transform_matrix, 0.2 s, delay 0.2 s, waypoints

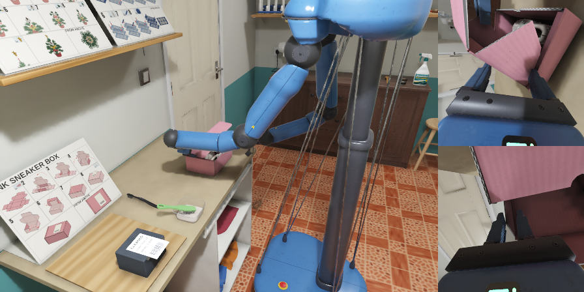R 494 -104 128, 99 -5 -12, 6 100 3, 26. L 574 74 133, 1 -82 -57, 0 57 -82, 78. Base. Camera -97 1209 807, 38 -80 -46, -91 -42 -3
right matrix: -0.122 0.058 0.991 0.494 0.039 0.998 -0.054 -0.104 -0.992 0.032 -0.124 0.128; gripper: 0.026
left matrix: -1.000 -0.001 0.007 0.574 -0.006 0.568 -0.823 0.074 -0.003 -0.823 -0.568 0.133; gripper: 0.078
base: 0.000 0.000 0.000

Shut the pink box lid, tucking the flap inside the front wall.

right matrix: -0.121 0.056 0.991 0.491 0.040 0.998 -0.051 -0.104 -0.992 0.033 -0.123 0.128
left matrix: -1.000 -0.003 0.006 0.574 -0.007 0.573 -0.820 0.074 -0.001 -0.820 -0.573 0.128; gripper: 0.079
